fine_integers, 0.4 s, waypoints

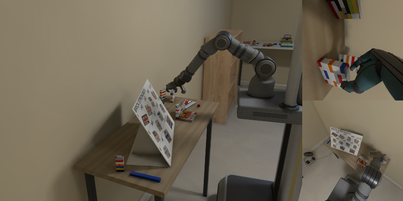R 601 -155 74, 4 -68 -73, 100 6 0, 19, tips 12 17 104, 13 62 105, 5 36 62. Base. Camera 225 1447 654, 29 -88 -37, -95 -30 -3
60134,-15511,7363,17246,18256,-6817,1927,1234,1714,10428,1259,6191,10531,477,3611,6209,0,0,0

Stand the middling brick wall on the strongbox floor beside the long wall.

60222,-16676,6045,17247,18264,-6803,1900,1244,1696,10428,1271,6207,10466,519,3652,6156,1,-19,0
